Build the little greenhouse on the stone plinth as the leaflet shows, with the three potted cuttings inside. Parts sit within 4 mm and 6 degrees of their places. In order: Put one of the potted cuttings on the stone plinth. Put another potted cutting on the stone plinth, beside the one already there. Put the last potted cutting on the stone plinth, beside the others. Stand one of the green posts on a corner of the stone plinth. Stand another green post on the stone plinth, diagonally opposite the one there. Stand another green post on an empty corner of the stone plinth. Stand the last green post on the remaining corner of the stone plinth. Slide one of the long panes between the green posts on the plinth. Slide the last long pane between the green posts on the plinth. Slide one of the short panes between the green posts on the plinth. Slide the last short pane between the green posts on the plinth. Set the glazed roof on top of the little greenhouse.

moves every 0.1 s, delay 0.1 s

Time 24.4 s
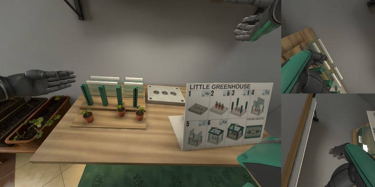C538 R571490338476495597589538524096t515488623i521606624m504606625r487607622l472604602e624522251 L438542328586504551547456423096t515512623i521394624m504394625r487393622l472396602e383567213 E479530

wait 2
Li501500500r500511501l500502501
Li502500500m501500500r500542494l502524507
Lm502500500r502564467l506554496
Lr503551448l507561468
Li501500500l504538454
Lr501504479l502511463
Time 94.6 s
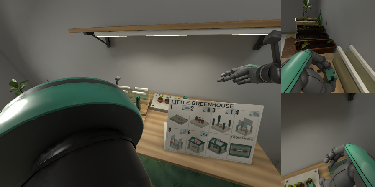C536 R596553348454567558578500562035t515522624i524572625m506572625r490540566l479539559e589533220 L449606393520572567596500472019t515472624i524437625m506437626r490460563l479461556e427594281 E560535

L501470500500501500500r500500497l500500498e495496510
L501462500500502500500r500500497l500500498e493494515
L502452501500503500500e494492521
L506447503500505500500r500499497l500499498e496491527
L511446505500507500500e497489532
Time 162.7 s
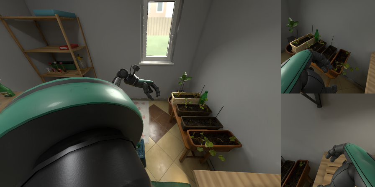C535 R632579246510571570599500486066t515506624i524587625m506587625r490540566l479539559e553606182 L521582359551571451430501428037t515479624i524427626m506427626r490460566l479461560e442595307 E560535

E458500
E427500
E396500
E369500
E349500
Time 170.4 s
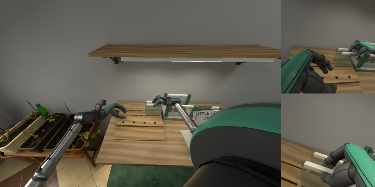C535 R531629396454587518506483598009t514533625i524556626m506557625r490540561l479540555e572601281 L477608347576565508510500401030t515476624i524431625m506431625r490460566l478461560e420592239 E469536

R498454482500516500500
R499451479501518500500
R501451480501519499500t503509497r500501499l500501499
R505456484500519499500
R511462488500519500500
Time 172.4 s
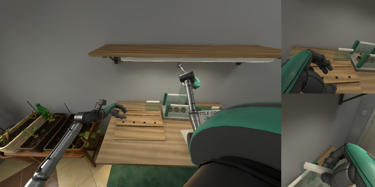C535 R597591401510587549597480515009t515533625i524556626m507556625r490541558l478541552e564594300 L477608347576565508510500401030t515476624i524431625m506431625r490460566l478461560e420592239 E469536

R544499514500518499500t503509498r499501500e507478524
R533502511501514499500
R522505507501509499500
R510504503
hold
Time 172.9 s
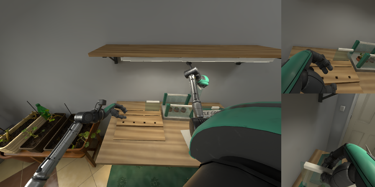C535 R616592407522586545598480491009t515533625i524556626m507556625r490542558l478541552e567587308 L477608347576565508510500401030t515476624i524431625m506431625r490460566l478461560e420592239 E469536

R500499500500500500500
hold
hold
R500501498500502502500
R500502496501503504500
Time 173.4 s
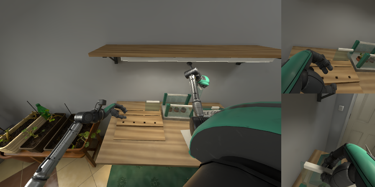C535 R616592407522586545598480491009t515533625i524556626m506556625r490542558l478541552e567586308 L477608347576565508510500401030t515476624i524431625m506431625r490460566l478461560e420592239 E469536

R500504497501503504500
R501505497501503503500
hold
R500501499
hold
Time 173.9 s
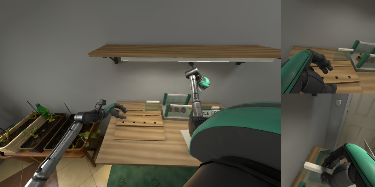C535 R617594406520587546598485486009t515533625i524556626m506556625r490542558l478541552e566587308 L477608347576565508510500401030t515476624i524431625m506431625r490460566l478461560e420592239 E469536

hold
R499503500
R500506500499500501500
R500507500
R500505500500500500500
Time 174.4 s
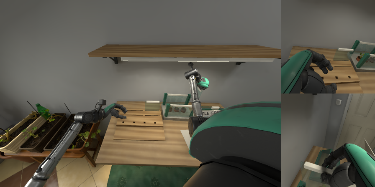C535 R616596406519587545598486486009t515533625i524556626m506556625r490542558l478541552e566587308 L477608347576565508510500401030t515476624i524431625m506431625r490460566l478461560e420592239 E469536

R500503499
R500501499
hold
hold
R500510500
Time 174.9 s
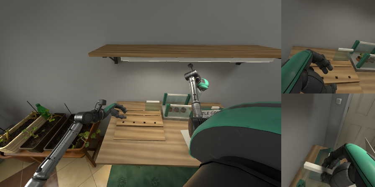C535 R616598406519587545598486486009t515533625i524556626m506556625r490542558l478541552e565587308 L477608347576565508510500401030t515476624i524431625m506431625r490460566l478461560e420592239 E469536

R500521500
R500528499
R500529499
R500530499
R500530499
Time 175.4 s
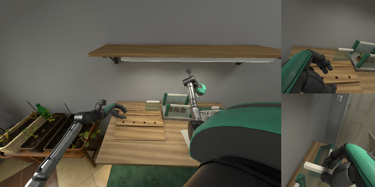C535 R616612406519587545598486486009t515533625i524556626m507556625r490542558l478541552e564590305 L477608347576565508510500401030t515476624i524431625m506431625r490460566l478461560e420592239 E469536

R500530500
R500530500
R500528499
R500526499501500501500
R499519500
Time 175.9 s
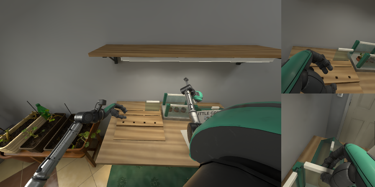C535 R616628406519587545598486486009t515533625i524556626m507556625r490542558l478541552e564592303 L477608347576565508510500401030t515476624i524431625m506431625r490460566l478461560e420592239 E469536

R499512500500500500500
hold
R500501499
hold
hold
R500499500t502506498i499496498m500499499
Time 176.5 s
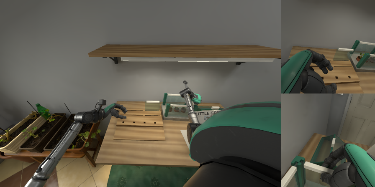C535 R616631406519587545598486486009t516533625i524556626m507556625r490542558l478541552e563592303 L477608347576565508510500401030t515476624i524431625m506431625r490460566l478461560e420592239 E469536

Rt501502500i500499500m500499500
R500498500t500499500i500501500m500501500
R500495498t500499500i500501500m500501500
R499486495t500498500i500502500m500502500
R497478492500498500500t500498500i500503500m500503500
R487480494500492500500t500495500i500507500m500506500r500500501l500499501
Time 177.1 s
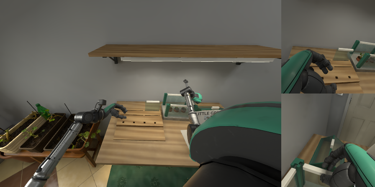C535 R616626404518587545598486487014t515530625i524559626m507559625r490542558l478541552e564593301 L477608347576565508510500401030t515476624i524431625m506431625r490460566l478461560e420592239 E469536

R477488498500486500500t500491500i500511500m500511500r500500503l500499504e502512482
R470494501500483500500t500491499i500512499m500512500r500500504e503512481
R469496502500481499500t500495499r500500504l500500503e502510482
R468497503501481500500r500500502e501509484
R469497503501481500500i500501500r500500502l501500502
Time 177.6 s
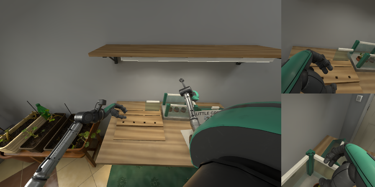C535 R601622405505587549598485517036t515521624i524572625m507572625r490542562l478541556e564599292 L477608347576565508510500401030t515476624i524431625m506431625r490460566l478461560e420592239 E469536

R469497502500481500500r500500502
R469496502500481500500
R469497503500481500500l500499501
R469497503501481500500r500499501
R469496503501481500500
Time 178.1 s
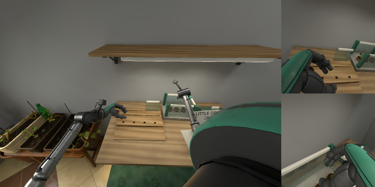C535 R584620406488587548586484549036t515521624i524572625m507572625r490542564l478540558e566601287 L477608347576565508510500401030t515476624i524431625m506431625r490460566l478461560e420592239 E469536

R469497503500482500500r500499501l501500501
R469497503500482500500r500499501l501500501
R469497503500481500500
R470497504500481500500e513494501
R469496504501481500500
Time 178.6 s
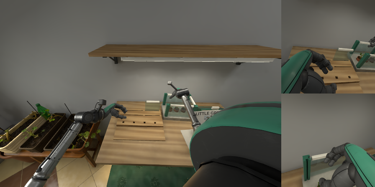C535 R566619408473587542565484575036t515521624i524572625m507572625r490540566l479539559e571600286 L477608347576565508510500401030t515476624i524431625m506431625r490460566l478461560e420592239 E469536

R469496503501481500500
R469497503500481500500
R469498504500481500500
R470499504500481500500
R471503504500481500500
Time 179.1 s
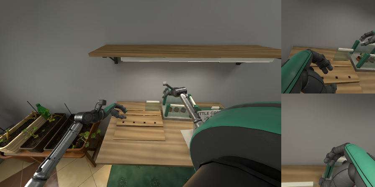C535 R549618410461587531535483592036t515521624i524572625m507572625r490540566l479539559e575596290 L477608347576565508510500401030t515476624i524431625m506431625r490460566l478461560e420592239 E469536

R472508504500482500500
R474515503500482500500
R476519503501483501500
R482521502501488500500
R487520501500494500500
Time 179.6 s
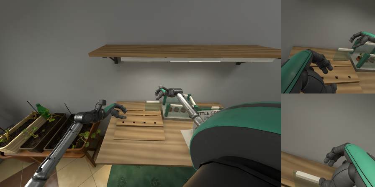C535 R536626412454587518506483598036t515521624i524572625m507572625r490540566l479539559e575592296 L477608347576565508510500401030t515476624i524431625m506431625r490460566l478461560e420592239 E469536

R493513500
hold
R500500499
hold
R500501499t500502500i500498500m500497500
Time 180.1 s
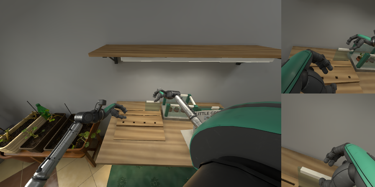C535 R534629412454587517504483598036t515521624i524572625m507572625r490540566l479539559e574593297 L477608347576565508510500401030t515476624i524431625m506431625r490460566l478461560e420592239 E469536

R497508499t500503500i500499500m500498500
R494516499t500507499i500497500m500496499r500500498l500500498
R493518499t499500500i500501500m500499500r500500501l500499500
R494516499t500503500i500498500m500497500r500500499l500500499
R496509500t500498500i500499500m500501500r500500501l500500501
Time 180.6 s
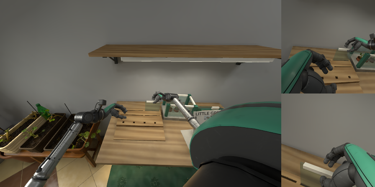C535 R532636411454587517504483598030t515525624i524571625m507569625r490540565l478539559e571594296 L477608347576565508510500401030t515476624i524431625m506431625r490460566l478461560e420592239 E469536

Rt500503500m500499500
Rt500499500m500501500
hold
Rt500501500i500498500m500497500
Rt500504500i500496500m500495500
hold
Rt500503500i500496500m500495500
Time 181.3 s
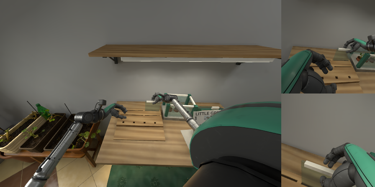C535 R531637411454587517504483598023t515528624i524566625m507565625r490540566l478539559e571594296 L477608347576565508510500401030t515476624i524431625m506431625r490460566l478461560e420592239 E469536

Rt500503500i500496500m500495500
Rt500503500i500496500m500495500
Rt500503500i500496500m500495500
Rt500503500i500496500m500495500
Rt500503500i500496500m500495500
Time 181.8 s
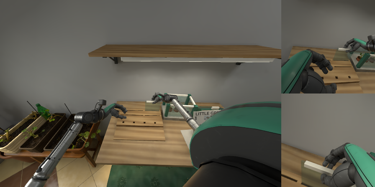C535 R531637411454587517504483598013t515532624i524561625m507558625r490540566l478539559e571594296 L477608347576565508510500401030t515476624i524431625m506431625r490460566l478461560e420592239 E469536

Rt500501500i500495500m500499500
Rt500499500i500495500
Rt500502500i500499500m499498499
Rt500508498i499499499m499495498r500500499l501500499
Rt500510497r500500497l501500497
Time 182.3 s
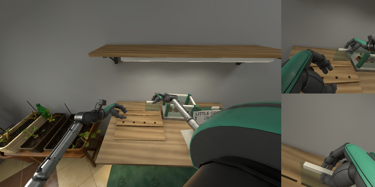C535 R531637411454587517504483598010t515531625i524557626m506556625r490540566l478539559e571594296 L477608347576565508510500401030t515476624i524431625m506431625r490460566l478461560e420592239 E469536

R500499500t500509498i499497499
R500491500m500495498r500500497
R500481500r500500497l501501498
R499474500500502500500l501501498
R497472500500506500500r500500497l500501498
